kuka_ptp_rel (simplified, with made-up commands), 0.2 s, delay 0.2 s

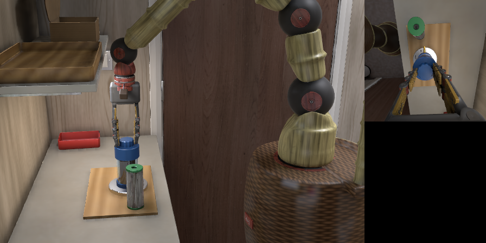R joints 27 12 29 92 0 46 70, 531 -255 188, 1 -1 -100, 99 -12 1, 46. Torso joints 281. Base. Camera 674 1076 676, -23 -92 -31, -97 24 0

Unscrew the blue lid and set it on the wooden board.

PTP_REL {A1 0.07, A2 -0.01, A3 -0.01, A4 0.00, A5 0.16, A6 -0.01, A7 -24.02}
GRIP(36.7)
